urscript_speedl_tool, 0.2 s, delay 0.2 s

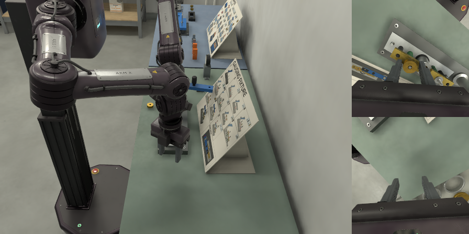R -1 708 665, 0 100 0, 86 0 -51, 50. L 11 780 931, 0 100 1, -45 0 89, 37. Base. Camera 1754, 2 64 77, 100 -3 0

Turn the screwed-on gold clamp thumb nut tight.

speedl(in_tool([0.000, 0.000, 0.000, 0.00, 0.00, 0.00]), a=5) # right
rq_move(139) # right
speedl(in_tool([0.001, 0.000, -0.003, -0.01, 0.01, -1.53]), a=5) # left
rq_move(153) # left
set_base([0.000, 0.000, 0.00])
